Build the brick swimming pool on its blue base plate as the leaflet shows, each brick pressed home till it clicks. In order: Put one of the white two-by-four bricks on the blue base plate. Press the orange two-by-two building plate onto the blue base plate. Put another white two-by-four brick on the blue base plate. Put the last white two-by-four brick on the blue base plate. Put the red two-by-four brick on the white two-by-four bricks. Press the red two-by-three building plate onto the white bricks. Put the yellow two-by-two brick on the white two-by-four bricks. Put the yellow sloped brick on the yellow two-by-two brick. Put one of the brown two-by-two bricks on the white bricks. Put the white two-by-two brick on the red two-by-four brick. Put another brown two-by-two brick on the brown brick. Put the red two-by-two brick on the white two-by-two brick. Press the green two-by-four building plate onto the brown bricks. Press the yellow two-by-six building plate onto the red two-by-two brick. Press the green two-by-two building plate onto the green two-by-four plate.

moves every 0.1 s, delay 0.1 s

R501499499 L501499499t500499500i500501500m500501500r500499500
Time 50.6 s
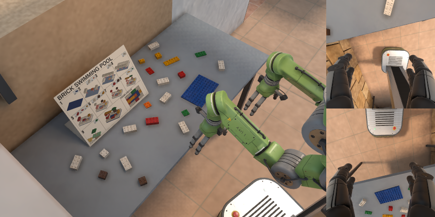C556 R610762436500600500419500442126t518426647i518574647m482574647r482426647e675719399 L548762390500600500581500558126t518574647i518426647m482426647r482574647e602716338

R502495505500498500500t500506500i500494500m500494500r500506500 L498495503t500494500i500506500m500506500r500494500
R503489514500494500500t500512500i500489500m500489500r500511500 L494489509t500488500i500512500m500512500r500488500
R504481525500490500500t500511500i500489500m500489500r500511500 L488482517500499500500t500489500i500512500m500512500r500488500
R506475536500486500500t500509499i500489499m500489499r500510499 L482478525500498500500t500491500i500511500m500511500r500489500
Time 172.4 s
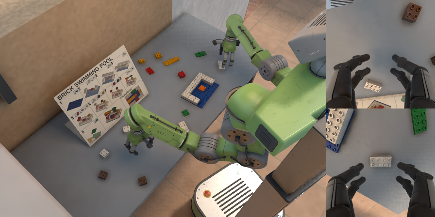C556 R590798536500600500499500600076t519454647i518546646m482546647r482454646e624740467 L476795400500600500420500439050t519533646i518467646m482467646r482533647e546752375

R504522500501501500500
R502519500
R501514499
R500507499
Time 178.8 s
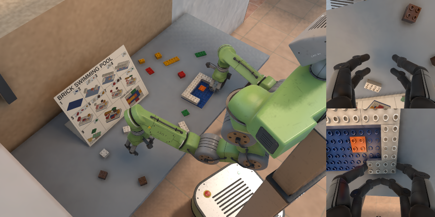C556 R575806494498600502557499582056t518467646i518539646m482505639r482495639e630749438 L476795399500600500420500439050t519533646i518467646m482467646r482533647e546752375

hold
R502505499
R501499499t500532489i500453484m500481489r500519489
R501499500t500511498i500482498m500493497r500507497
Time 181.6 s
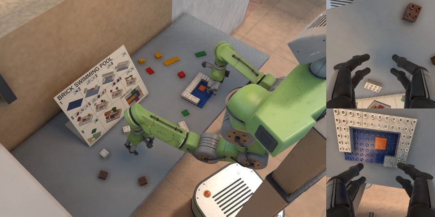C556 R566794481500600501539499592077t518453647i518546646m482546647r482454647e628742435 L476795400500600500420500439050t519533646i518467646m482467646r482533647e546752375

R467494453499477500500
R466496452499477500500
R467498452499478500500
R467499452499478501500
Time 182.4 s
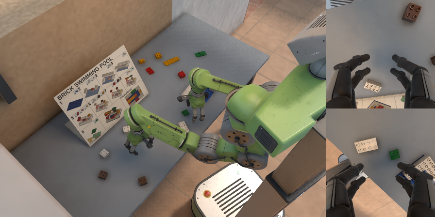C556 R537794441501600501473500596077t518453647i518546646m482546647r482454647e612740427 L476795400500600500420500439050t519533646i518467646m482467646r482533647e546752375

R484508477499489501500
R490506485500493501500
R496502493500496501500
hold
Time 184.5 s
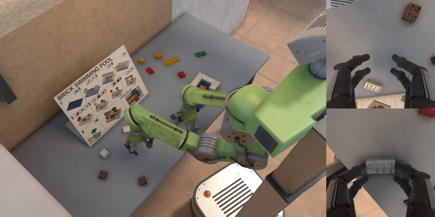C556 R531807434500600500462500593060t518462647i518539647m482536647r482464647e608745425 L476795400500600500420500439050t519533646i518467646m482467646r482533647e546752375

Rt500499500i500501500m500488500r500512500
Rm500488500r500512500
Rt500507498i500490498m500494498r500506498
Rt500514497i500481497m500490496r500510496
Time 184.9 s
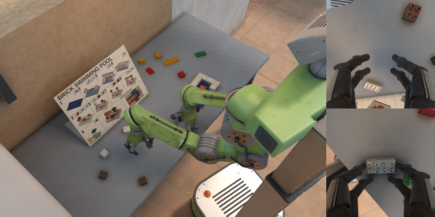C556 R531807434500600500462500593061t518462647i518539647m482523647r482477646e608745425 L476795400500600500420500439050t519533646i518467646m482467646r482533647e546752375

Rt500519496i500475495m500486494r500514494
Ri500475495
Rt500519496i500473494m500490497r500510497
Rm500496499r500504499
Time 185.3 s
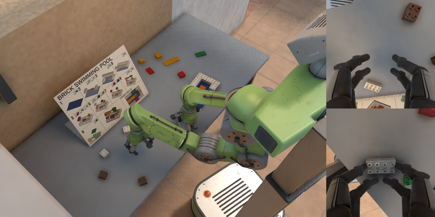C556 R531807434500600500462500593058t518465646i518538646m482510641r482490641e608745425 L476795400500600500420500439050t519533646i518467646m482467646r482533647e546752375

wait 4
R502499500
hold
hold
hold
R501494500
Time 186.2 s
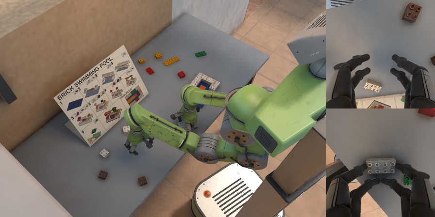C556 R531807434500600500462500593058t518465646i518538646m482508641r482492641e608745425 L476795400500600500420500439050t519533646i518467646m482467646r482533647e546752375

R501487500
R501481500
R504477502500502500500
R513477515500513500500
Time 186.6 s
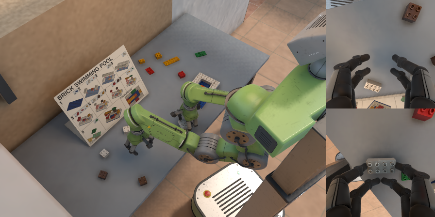C556 R532800434500600500463500593058t518465646i518538646m482508641r482492641e609742425 L476795400500600500420500439050t519533646i518467646m482467646r482533647e546752375

R524480530500525500500
R529487538500532500500e519502510 Le500499500
R531493540500534499500
R531498541500534499500
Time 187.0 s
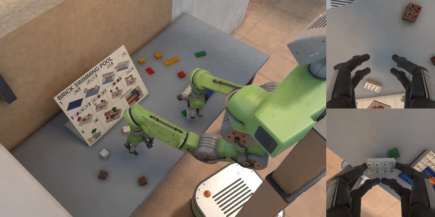C556 R543794449499600500506500600058t518465646i518538646m482508641r482492641e617741429 L476795400500600500420500439050t519533646i518467646m482467646r482533647e546752375

R530501540500533499500
R526506534500529500500
R522509528500524500500
R517509521501517499500
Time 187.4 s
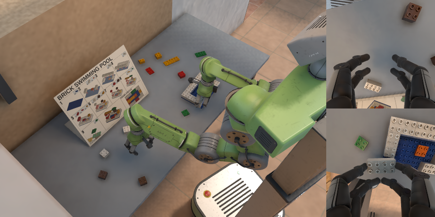C556 R554796464499600499549501587058t518465646i518538646m482508641r482492641e624741432 L476795400500600500420500439050t519533646i518467646m482467646r482533647e546752375

R511508514501511499500
R506505506501506500500
hold
Re497518502
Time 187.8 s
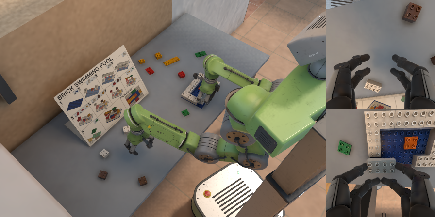C556 R557798468500600500558500582058t518465646i518538646m482508641r482492641e625742432 L476795400500600500420500439050t519533646i518467646m482467646r482533647e546752375

hold
R501500500t500522494i500467491m500495498r500505498
R501503500t500534488i500452481m500481489r500519489
R502507500t500540484i500445474m500475484r500525484
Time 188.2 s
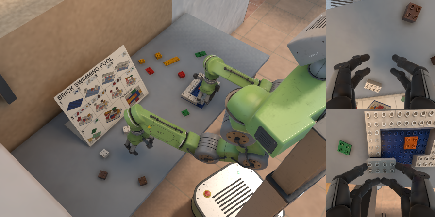C556 R557799468500600500558500582057t518465646i518538646m482506640r482494639e625742432 L476795400500600500420500439050t519533646i518467646m482467646r482533647e546752375

R502508499t500542483i500443472m500475483r500525484e500509500 Le500499500
R502507499i500442472e499511500 Le500498500
R501505500m500476484
R501505500
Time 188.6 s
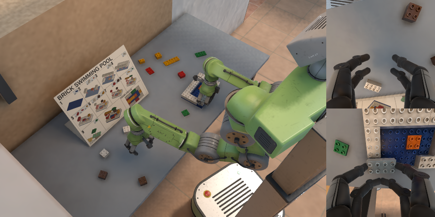C556 R557802468500600500558500582056t519466646i518538646m482505639r482495639e626745432 L476795400500600500420500439050t519533646i518467646m482467646r482533647e546751375

R500505500
R500504500
R501502500
hold
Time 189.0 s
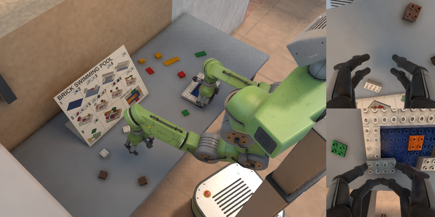C556 R557804468500600500558500582056t519466646i518538646m482505639r482495639e625746432 L476795400500600500420500439050t519533646i518467646m482467646r482533647e546751375

hold
R500500499
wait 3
R501500499
R501501499
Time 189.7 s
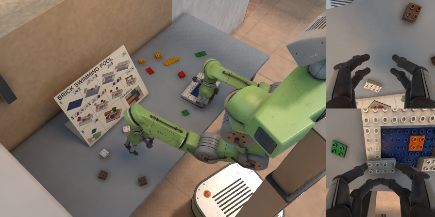C556 R557804468500600500558500582056t519466646i518538646m482505639r482495639e625746432 L476795400500600500420500439050t519533646i518467646m482467646r482533647e546751375

R501502499
R501503500
R502506500
R502510499
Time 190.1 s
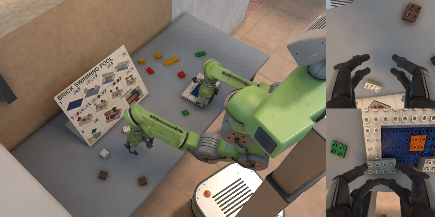C556 R557805468499600501558500582056t518466646i518538646m482505639r482495639e625747432 L476795400500600500420500439050t519533646i518467646m482467646r482533647e546751375

R503513499
R503514499
R503514499
hold
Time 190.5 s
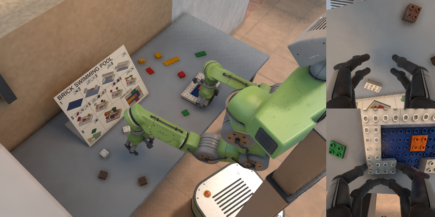C556 R557806468498600502558500582056t518467646i518539646m482505639r482495639e626747432 L476795399500600500420500439050t519533646i518467646m482467646r482533647e546751375

R503512499498500498500
hold
hold
R503505499
R502499500t500532489i500453484m500481489r500519489
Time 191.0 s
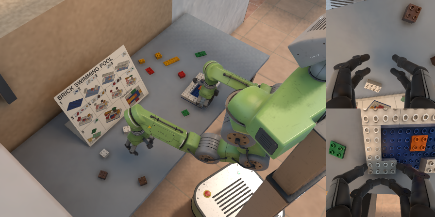C556 R557806468498600501558500582056t519467646i518539646m482505639r482495639e626747432 L476795399500600500420500439050t519533646i518467646m482467646r482533647e546752375

R502499500t500511498i500483498m500493497r500507497
Rt500499500i500500501m500500501r500500501
R502500499i500501500m500501500r500499500
Rt500499500i500501500m500501500r500499500
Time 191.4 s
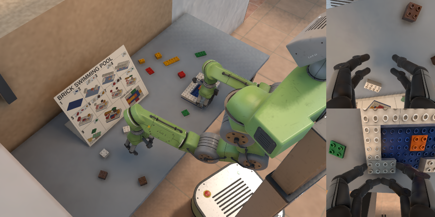C556 R557806468500600500558500582061t519464646i518541647m482507641r482493640e625747432 L476795400500600500420500439050t519533646i518467646m482467646r482533647e546751375

Rt500499500i500501500m500502499r500498499
Rt500495500i500504500m500508501r500492501
Rt500488500i500511500m500524505r500476505
Ri500514499m500531506r500469506
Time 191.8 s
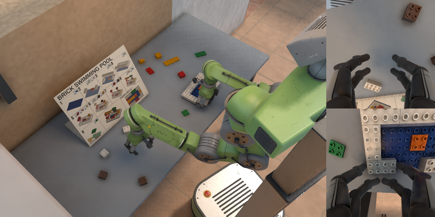C556 R557806468500600500558500582070t519459646i518545647m482515642r482485642e625747432 L476795400500600500420500439050t519533646i518467646m482467646r482533647e546751375

Rt500494500m500527504r500473504
Rt500501501i500502500m500516502r500484502
Rt500504501i500496501m500508501r500492501
Ri500493500
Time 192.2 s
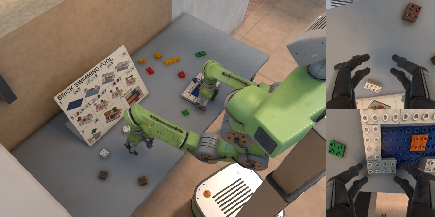C556 R557806468500600500558500582082t519455647i518553647m482541647r482459646e625747432 L476795400500600500420500439050t519533646i518467646m482467646r482533647e546751375

Rt500502500i500493500m500502500r500498500
Ri500494500
Ri500495500
hold
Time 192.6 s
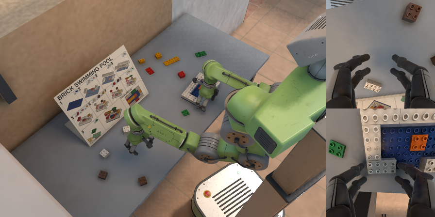C556 R557806468500600500558500582073t519457647i518546647m482543647r482457647e625747432 L476795400500600500420500439050t519533646i518467646m482467646r482533647e546751375

R501498500 L501499500500499500500t500498500i500502500m500502500r500498500
R501493500 L499496505500494500500t500497500i500504500m500504500r500495499
R501487499 L496493511500489501500t500490498i500514497m500514497r500485496
R501482499 L493492517500482501500t500498500i500503500m500503500r500497500
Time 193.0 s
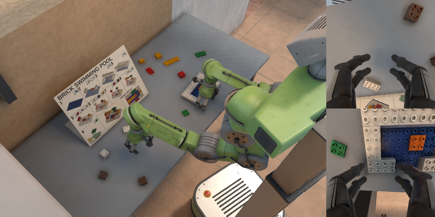C556 R557803468500600500558500582071t519457647i518544646m482543647r482457646e625745432 L475794402500600500426500433041t519529646i518472646m482472646r482527646e545750376

R502480503t500502500i500497500m500497500r500503500 L490492521500476500500t500501501i500498501m500498501r500503501
R506481521t500508500i500491500m500492500r500505500 L488494524500473500500t500504501
R512483539t500510500i500490500m500494500r500505500 L488497525500472500500m500496501
R521487547t500505500i500495500m500495500r500505500 L489499526500472501500
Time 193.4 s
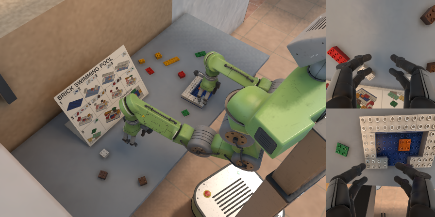C556 R559795477500600500558500582058t519463647i518537646m482538647r482461646e624742435 L469792412501600499458500409044t519530647i518470647m482471647r482530647e537745381

R529491548t500504500i500496500m500495500r500505500 L489500527501472501500
R535494546r500505500 L489501526501472501500
R537495543t500504499i500495499m500496499 L489503524501473501500
R540496540t500510498i500487498m500488498r500512498 L491505521501476501500
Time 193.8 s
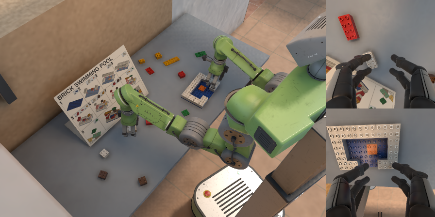C556 R573792497499600499558501582050t519467647i518533646m482533647r482466647e627740442 L464793424500600500499500400044t519530646i518470647m482470647r482530647e530741387

R544497537t500500499i500499500m500499500r500501500 L492507518500480501500
R548498532t500497501i500503501m500502501 L494506513500486501500
R550498526t500495501 L497504508501491500500
R553497520 L500502503
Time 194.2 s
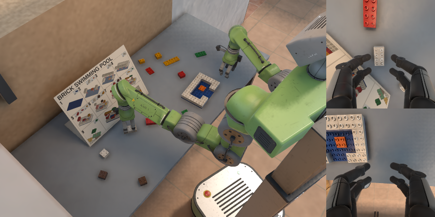C556 R594791512499600500558501582048t519467647i518532647m482532647r482468646e632740446 L461796430501600499522499403044t519530646i518470647m482470647r482530647e526740391

R555498515 L501500500501499501500
R557499510
R557500505e509501497 Le499504501
R557502501
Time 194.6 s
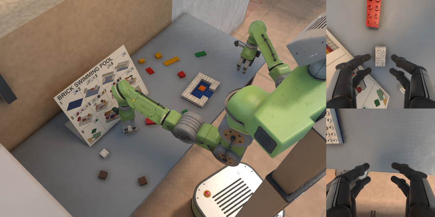C556 R618791517499600500558501582050t519467647i518533647m482533647r482467646e640741444 L461796430500600500523500403044t519530646i518470647m482470647r482530647e527741390

R556503498
R548505493
R539507490
R527508490
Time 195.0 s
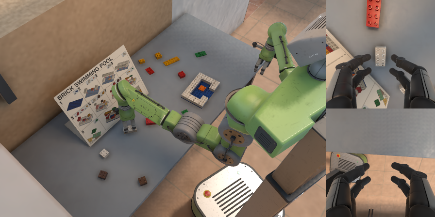C556 R640793514499600500558500582050t519467647i518533647m482533647r482467646e645744439 L461796430500600500523500403044t519530646i518470647m482470647r482530647e527741390

R516506491
R507503495
hold
hold
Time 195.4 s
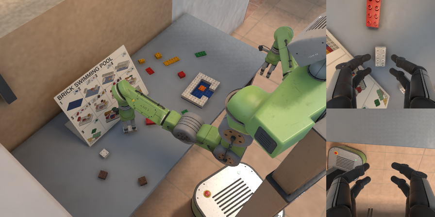C556 R644795512500600500558500582050t519467647i518533647m482533647r482467646e646745436 L461796430500600500523500403044t519530646i518470647m482470647r482530647e527741390

hold
hold
hold
L501509500
L501519500
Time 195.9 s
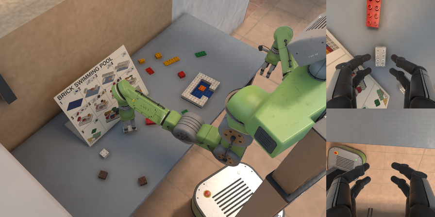C556 R644795512500600500558500582050t519467647i518533647m482533647r482467646e646745436 L461797431500600500523500403044t519530646i518470647m482470647r482530647e527742390

L501521500500499500500
L500519500
R501500499 L500514500
L501508499
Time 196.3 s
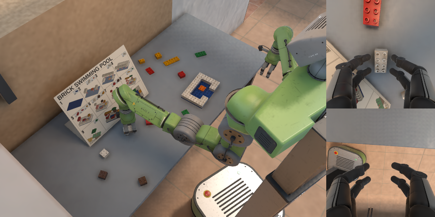C556 R644795512500600500558500582050t519467647i518533647m482533647r482467646e646745436 L461806431500600500524500403044t519530646i518470647m482470647r482530647e527745391

hold
hold
hold
Lt500497500i500503500m500503500r500497500
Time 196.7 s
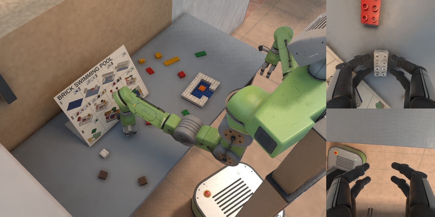C556 R644795512500600500558500582050t519467647i518533647m482533647r482467646e646745436 L461807431500600500524500403044t519530646i518470647m482470647r482530647e527746390

Lt500492500i500509500m500509500r500492500
Lt500497500i500502500m500502500r500498500
Lt500495499i500508498m500508498r500492498
Lt500498500i500502500m500502500r500498500
Lt500496500i500505500m500505500r500496500
Lt500496501i500500501m500499501r500502501
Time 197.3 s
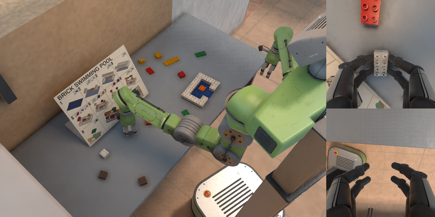C556 R644795512500600500558500582050t519467647i518533647m482533647r482467646e646745436 L461807431500600500524500403030t519523646i518477646m482477646r482523646e527746390

Lt500496499i500507498m500507498r500493498
Lt500491497i500515495m500515495r500485495
Lt500487494i500522491m500522491r500479492
Lm500520492
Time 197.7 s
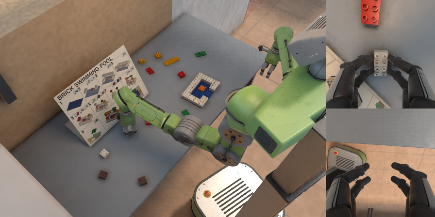C556 R644795512500600500558500582050t519467647i518533647m482533647r482467646e646745436 L461807431500600500524500403026t519522646i518479646m482479646r482522646e527746390

Li500520492r500481493
Li500519493m500519493
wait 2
L500494499
L500487499
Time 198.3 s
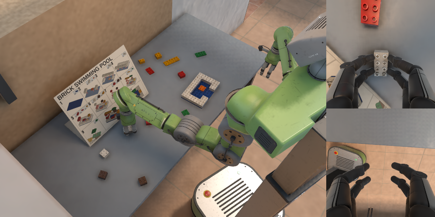C556 R644795512500600500558500582050t519467647i518533647m482533647r482467646e646745436 L461807431500600500524500403026t519522646i518480646m482480646r482522646e527745390

L501481499
L504477501
L521480511500496500500
L539485520499492500500
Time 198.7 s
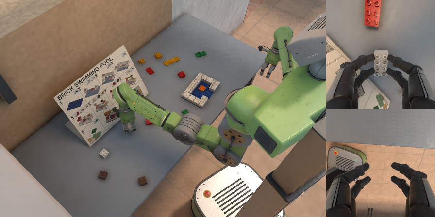C556 R644795512500600500558500582050t519467647i518533647m482533647r482467646e646745436 L462799432500600500525501403026t519522646i518480646m482480646r482522646e529742390

L550489525499491500500e526499501
L552491527500490499500e525506501
Re500501501 L553493528500489499500e522510502
L553495528500489499500e520507503
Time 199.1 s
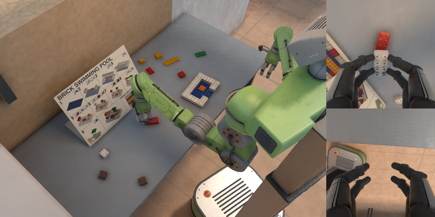C556 R644795512500600500558500582050t519467647i518533647m482533647r482467646e646746436 L484794443499600500539500408026t519522646i518480646m482480646r482522646e541744391

Re500499501 L552497527500489499500e518506503
L553499527500489499500e517504504
L553499527500490499500e515503505
L553499528501490499500e513501507
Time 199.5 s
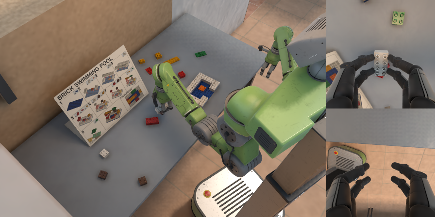C556 R644795512500600500558500582050t519467647i518533647m482533647r482467646e646745436 L507793455499600499553500415026t519522646i518480646m482480646r482522646e549746392

L553500528501489499500e513497508
L553501527500489499500e512498511
L553502527501490499500e511501514
L552503527501490499500e511500515
